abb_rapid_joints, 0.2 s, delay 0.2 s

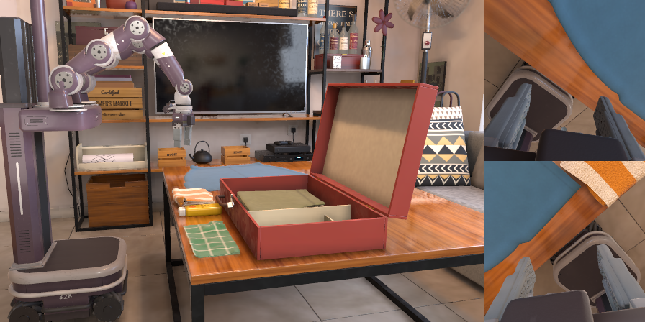R joints -2 51 -6 104 1 34 33, 482 -175 193, -4 1 -100, -55 -84 1, 71. L joints -8 48 6 88 2 42 37, 502 120 196, -7 -1 -100, 49 -87 -3, 72. Torso joints 569. Base. Camera 344 -1824 423, 22 96 -18, 97 -23 0
T_ROB_R: MoveAbsJ [-1.5,50.7,-6.3,104.3,1.4,33.6,33.4], vmax, fine, tool0;
T_ROB_R: g_MoveTo 71.0;
T_ROB_L: MoveAbsJ [-8.3,47.9,6.0,88.2,1.6,41.5,36.7], vmax, fine, tool0;
T_ROB_L: g_MoveTo 71.8;
Set_torso [569.1];
Set_base [0.0,0.0,0.0];

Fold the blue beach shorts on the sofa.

T_ROB_R: MoveAbsJ [-2.8,54.8,-5.9,99.7,1.2,31.9,49.6], vmax, fine, tool0;
T_ROB_R: g_MoveTo 64.0;
T_ROB_L: MoveAbsJ [-4.7,52.6,6.1,83.6,1.1,39.5,50.0], vmax, fine, tool0;
T_ROB_L: g_MoveTo 63.8;
